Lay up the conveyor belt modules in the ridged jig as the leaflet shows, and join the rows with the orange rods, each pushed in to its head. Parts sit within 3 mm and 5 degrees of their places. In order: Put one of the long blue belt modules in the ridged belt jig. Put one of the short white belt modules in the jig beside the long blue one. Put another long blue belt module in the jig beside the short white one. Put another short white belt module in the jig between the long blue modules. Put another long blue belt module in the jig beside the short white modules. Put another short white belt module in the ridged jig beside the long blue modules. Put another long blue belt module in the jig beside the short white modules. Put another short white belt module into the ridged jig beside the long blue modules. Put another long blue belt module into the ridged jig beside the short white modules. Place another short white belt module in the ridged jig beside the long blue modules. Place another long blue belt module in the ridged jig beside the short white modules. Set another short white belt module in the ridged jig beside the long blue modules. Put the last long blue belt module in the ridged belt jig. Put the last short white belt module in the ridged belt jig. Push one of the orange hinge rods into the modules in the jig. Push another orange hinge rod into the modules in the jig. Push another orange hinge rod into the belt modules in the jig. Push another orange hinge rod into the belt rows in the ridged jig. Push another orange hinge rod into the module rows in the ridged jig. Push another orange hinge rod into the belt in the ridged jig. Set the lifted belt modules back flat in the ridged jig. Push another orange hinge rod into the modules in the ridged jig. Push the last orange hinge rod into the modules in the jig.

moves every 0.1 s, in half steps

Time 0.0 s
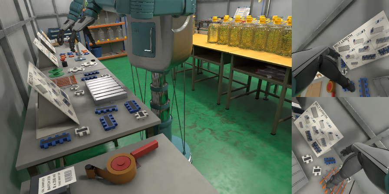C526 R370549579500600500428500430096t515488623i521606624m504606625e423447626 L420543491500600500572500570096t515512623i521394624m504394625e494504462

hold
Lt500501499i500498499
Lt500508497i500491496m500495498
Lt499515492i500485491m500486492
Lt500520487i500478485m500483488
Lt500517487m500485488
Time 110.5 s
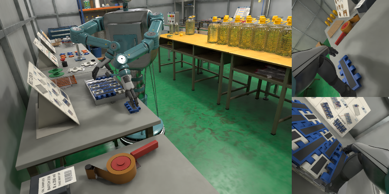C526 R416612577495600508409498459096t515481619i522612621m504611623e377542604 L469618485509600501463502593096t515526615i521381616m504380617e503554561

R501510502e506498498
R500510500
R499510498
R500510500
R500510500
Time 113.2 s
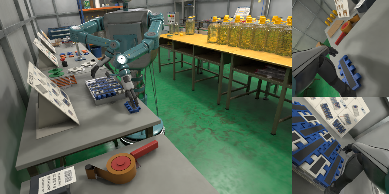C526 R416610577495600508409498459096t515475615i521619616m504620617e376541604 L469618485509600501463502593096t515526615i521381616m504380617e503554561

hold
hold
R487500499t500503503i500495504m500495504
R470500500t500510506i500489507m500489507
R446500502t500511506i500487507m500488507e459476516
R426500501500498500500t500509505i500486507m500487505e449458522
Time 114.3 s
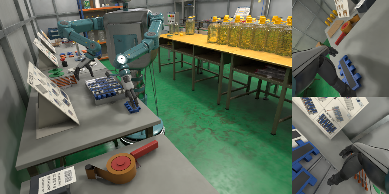C526 R380610578495600506411498454082t515497625i521593625m504594625e351532620 L469618485509600501463502593096t515526615i521381616m504380617e503554561

R392500501497494499500t500505500i500496500m500496500
R392500501497494499500t500503500
R392500501497496499500t500503500
R390500502497496499500t500504500i500498500m500499500e458490575
R391502504497494499500t500501500i501500500e466490572
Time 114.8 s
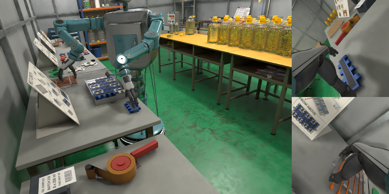C526 R351610578497600503414499450072t515503625i521589625m504590625e337530640 L469618485509600501463502593096t515526615i521381616m504380617e504554561

R392500501497494499500t500501500i500499500
R392500501497494499500i500501500
R392500501497494497500
R392502501497494497500
R392502503497496499500
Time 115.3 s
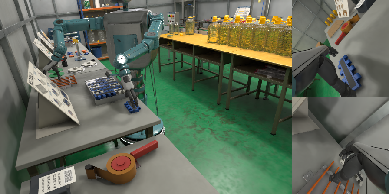C526 R322611579499600502417500445072t515503625i521590625m504590625e331530656 L469618485509600501463502593096t515526615i521381616m504380617e504554561

R396500502497496499500
R405502502497496499500
R416504502
R431508502498498501500
R448512501
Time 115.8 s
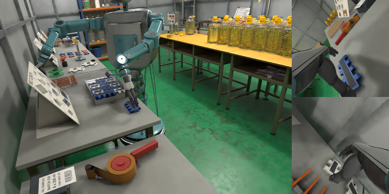C526 R299612579500600500418500442072t515503625i521590625m504590625e330532659 L469618485509600501463502593096t515526615i521381616m504380617e504554561

R470516500
R488516498
R497514499
R500508500
hold
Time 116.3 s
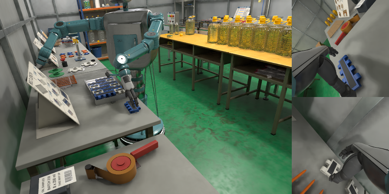C526 R296615579500600500418500443072t515503625i521590625m504590625e331534657 L469618485509600501463502593096t515526615i521381616m504380617e503554561

hold
hold
R500514500
R500528500
R502536499
R500536500
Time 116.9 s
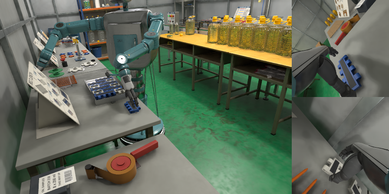C526 R297619579500600500418500443072t515503625i521590625m504590625e331537656 L469618485509600501463502593096t515526615i521381616m504380617e503554561

R500528500
R500518500
R500508500
hold
hold
Rt500501500i500497500m500497500
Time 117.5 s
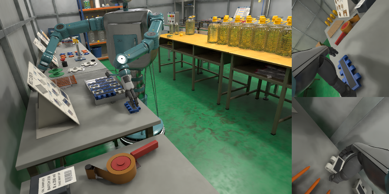C526 R297625579500600500418500443072t515503625i521590625m504590625e332539654 L469618485509600501463502593096t515526615i521381616m504380617e503554561

Rt500504500i500495500m500495500
Ri500495500
Ri500495500m500495500
Rt500503500i500495500m500495500
Rt500503500i500495500m500495500
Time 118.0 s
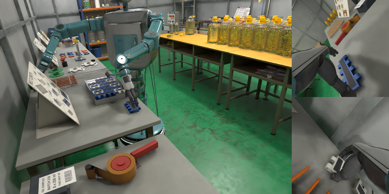C526 R297625579500600500418500443060t515508625i521582625m505582625e332539654 L469618485509600501463502593096t515526615i521381616m504380617e503554561

Rt500504500i500495500m500495500
Ri500495500m500495500
Rt500501500i500499500m499500500
Rt500505500i500498500m499500500
Rt501510499i500496499m500499499
hold
Rt500510499i500493499m500496499
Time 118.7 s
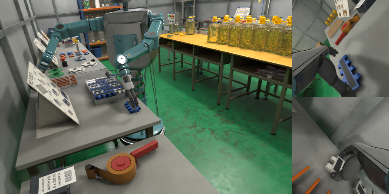C526 R297625579500600500418500443056t515510624i521580625m504581625e332539654 L469618485509600501463502593096t515526615i521381616m504380617e503554561

Rm500495500
hold
hold
R500488500
R504472500
R521458498
